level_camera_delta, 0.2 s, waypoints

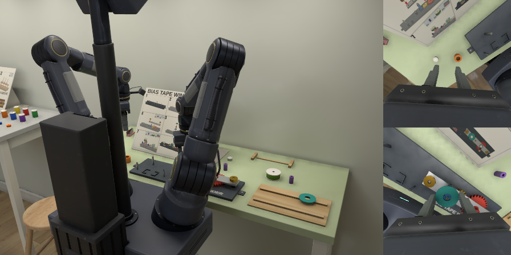R -22 584 1130, 0 100 0, 98 0 20, 55. L -300 512 1327, 0 100 0, 28 0 -96, 38. Base. Camera 663, -1 37 93, 100 2 0

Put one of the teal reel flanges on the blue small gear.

R500513500500500500495 L500500500 B500500500
